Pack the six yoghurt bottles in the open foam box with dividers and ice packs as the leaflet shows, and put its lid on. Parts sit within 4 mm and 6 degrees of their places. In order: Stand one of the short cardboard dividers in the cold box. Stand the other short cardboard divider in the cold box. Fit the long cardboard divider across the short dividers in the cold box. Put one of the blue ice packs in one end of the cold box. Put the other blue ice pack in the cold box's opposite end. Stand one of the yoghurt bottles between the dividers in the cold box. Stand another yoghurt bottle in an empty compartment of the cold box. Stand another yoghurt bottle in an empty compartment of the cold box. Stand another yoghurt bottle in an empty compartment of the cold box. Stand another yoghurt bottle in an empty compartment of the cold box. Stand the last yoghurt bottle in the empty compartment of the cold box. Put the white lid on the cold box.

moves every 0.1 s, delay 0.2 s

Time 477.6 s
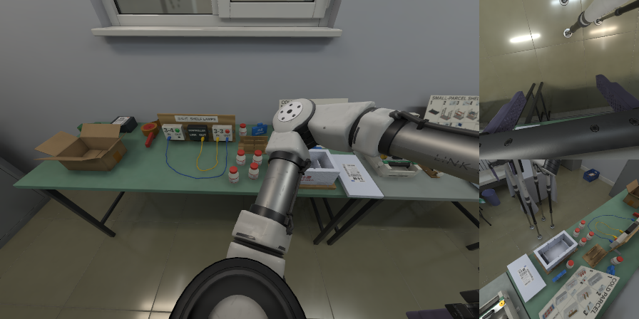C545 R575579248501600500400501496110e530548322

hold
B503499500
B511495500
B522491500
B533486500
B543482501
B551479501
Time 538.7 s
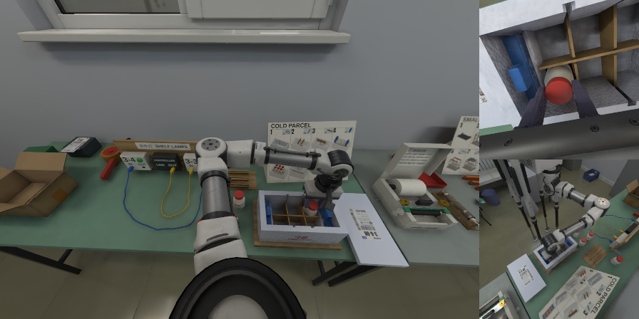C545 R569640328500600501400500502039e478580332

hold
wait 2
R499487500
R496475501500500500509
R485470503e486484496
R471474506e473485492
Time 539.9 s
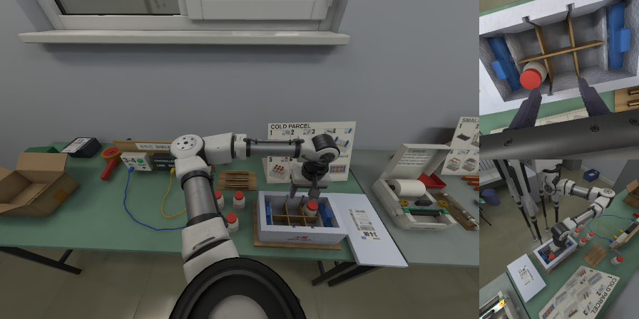C545 R553628331500600501400500502058e462574326

R451500510e459504472
R451500510e462502470
R451500510499501500500e463503468
R450501511e467502467
R451503511
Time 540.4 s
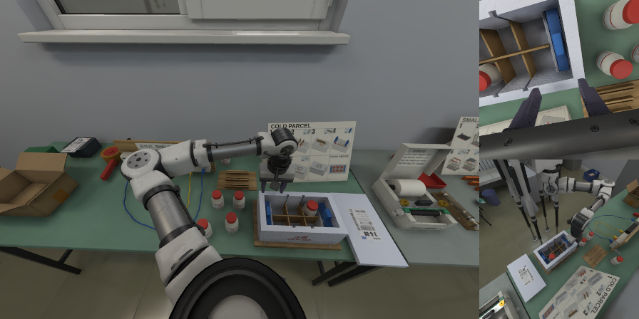C545 R526627337500600501400500502058e438575311

R456510509
R463516508
R474518506
R484515504
R493509502
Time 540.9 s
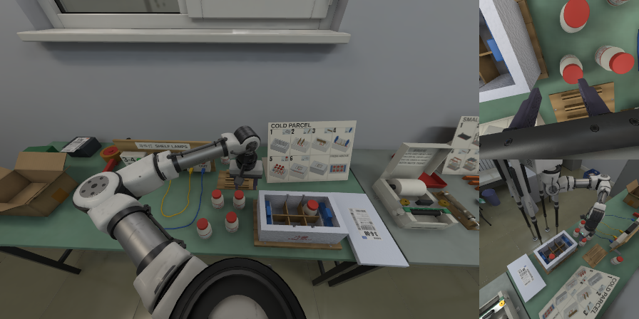C545 R502630342501600500400501503058e424578295

hold
hold
hold
R499512499500500501500
R498524499e500508499
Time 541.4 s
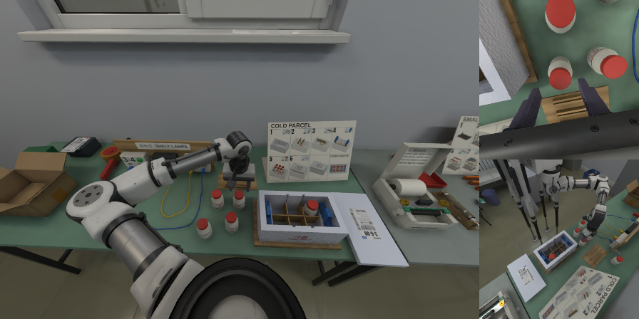C545 R497634343500600500400500503058e422581292

R499525499
R500519500
R500511500
hold
hold
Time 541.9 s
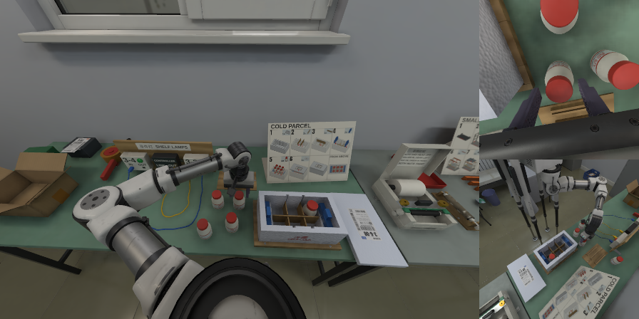C545 R497645342499600500400499503058e422585291

R500500500501500500475
R500500500
R500500500500500500500
hold
hold
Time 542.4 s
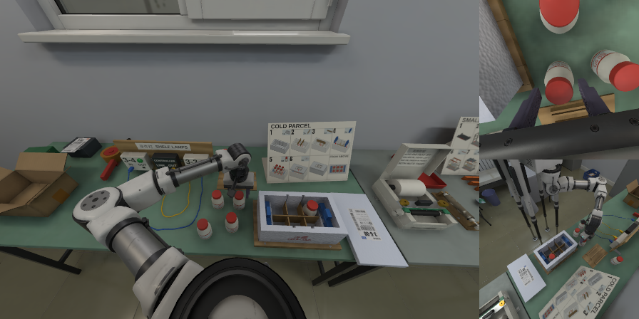C545 R497645342499600501400499503058e422586291

hold
hold
hold
R500487500
R500473500
R501459500e500478502
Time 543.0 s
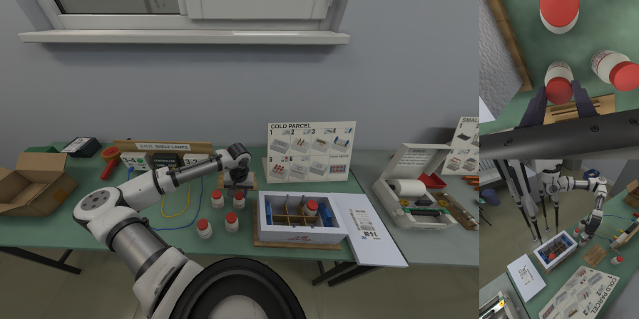C545 R497645342499600500400499503038e422586291

R503451499
R511448496
R520452493e510473513
R532462490e516475520
R542474486500499500500e524480527
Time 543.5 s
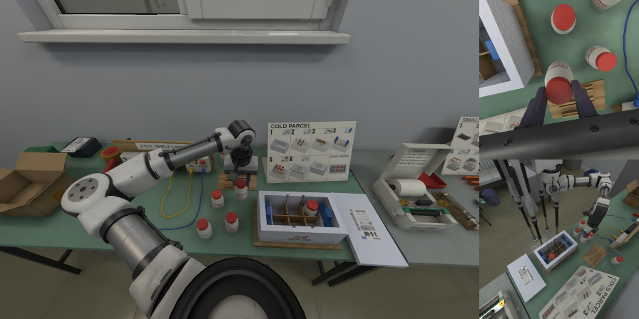C545 R500621341500600501400500503038e423576293

R548486484e527487530
R550494483e531489531
R550499483e533489530
R547501484
R536501488
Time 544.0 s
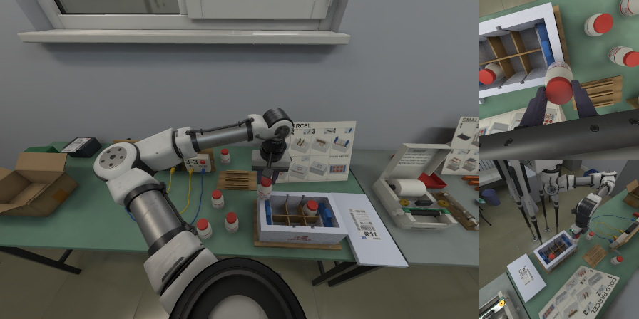C545 R524612333499600501400499502038e435565307

R524502492
R511502496
hold
R500499500
R500499500
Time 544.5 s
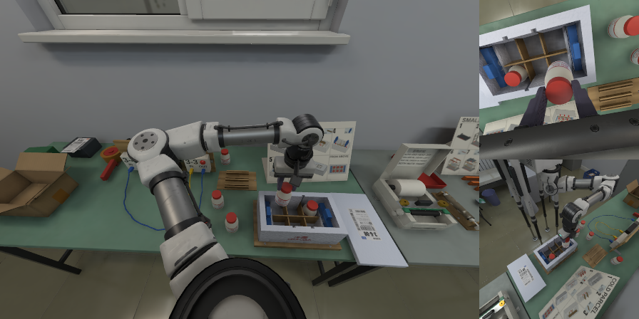C545 R538613329500600501400500502038e448563317

R500501500
R500509500
R500518500
R500527500
R499532500
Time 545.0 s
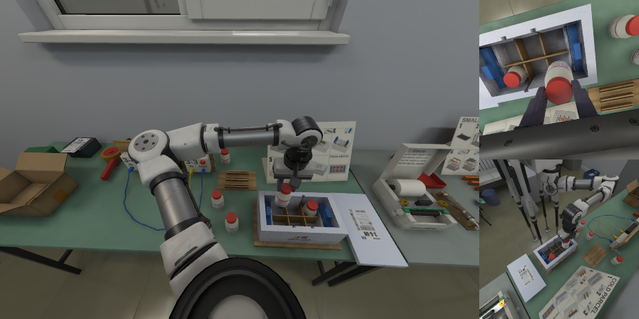C545 R538615329500600501400500502038e448564317

R500532500e499512501
R500530500
R500529500
R500529500
R500523500
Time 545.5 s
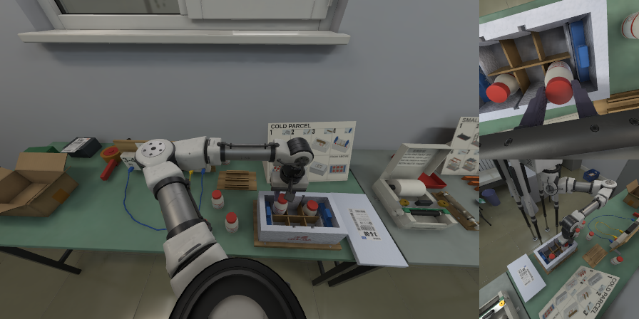C545 R538632329500600501400500502038e448571318

R500516500500500500511
R500507500
hold
hold
hold
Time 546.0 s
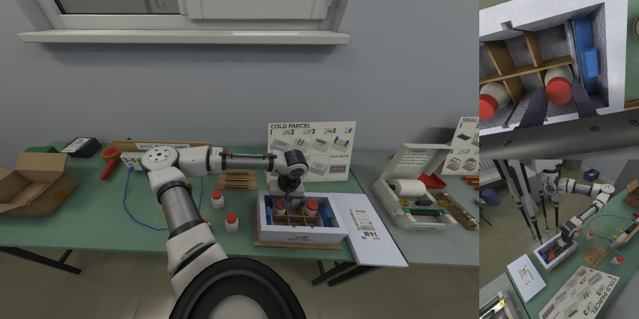C545 R538641329500600501400500502039e448577319

hold
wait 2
R499488500
R496476500500500500509
R486472497e485482489
R474474493
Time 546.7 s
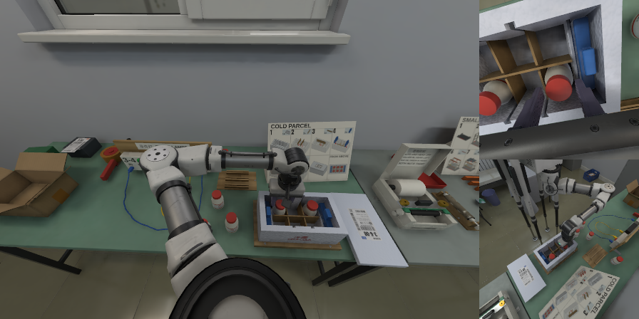C545 R537637329500600501400500502049e447576318

R463481491
R456489490
R453495489
R452499488499500500500
R453501489e463503451
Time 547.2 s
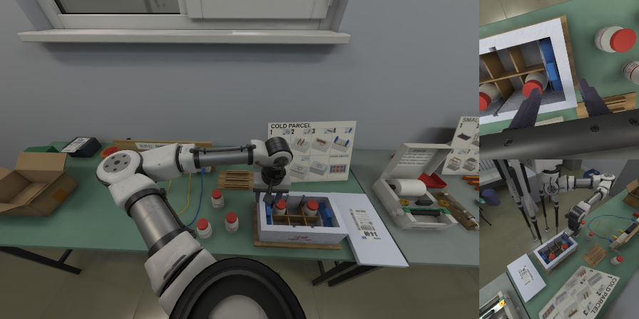C545 R520627325500600501400500502058e434571306

R454503489
R458510490
R465517491500501500500
R476518494
R486515496
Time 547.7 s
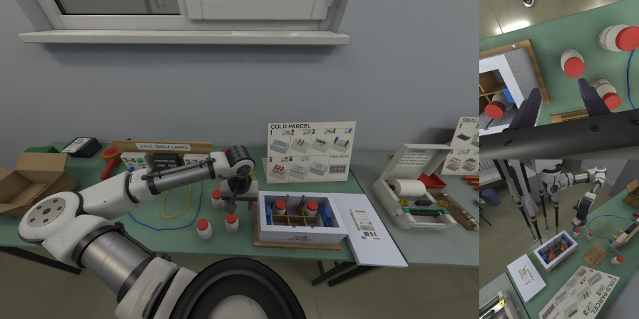C545 R496630319500600500400500503058e416575281

R494508499
hold
hold
R500500500
R499502500
R498513500
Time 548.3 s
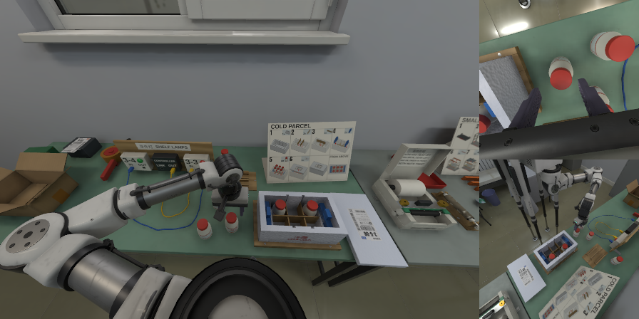C545 R490635318500600500400500503058e412579271

R497523500500500501500
R498524500e500507500
R499519500
R500511500
hold
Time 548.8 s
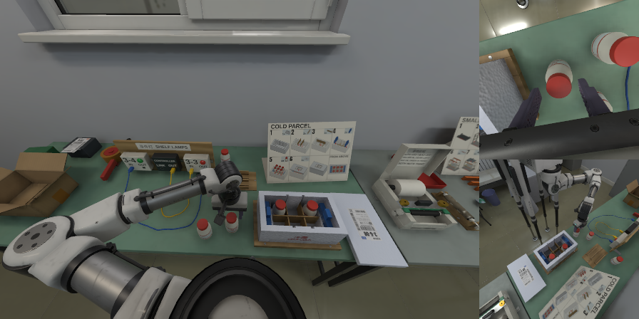C545 R489643318499600500400499503058e412582271

hold
R500500500500500500475
hold
hold
hold
hold
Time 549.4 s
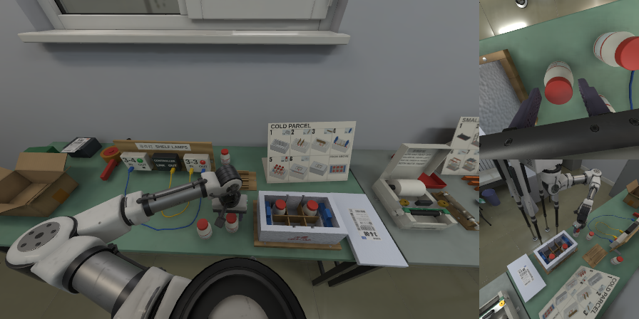C545 R489646318499600500400499503056e412583271

hold
hold
hold
R500489500
R500476500
R500463500
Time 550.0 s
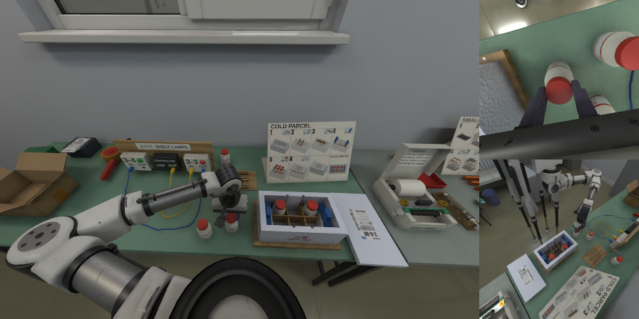C545 R489645318499600500400499503038e412583271

R502455500500499500500
R507452500e504474508
R515454499e508472516
R526461498e513473526
R536470497e519477536
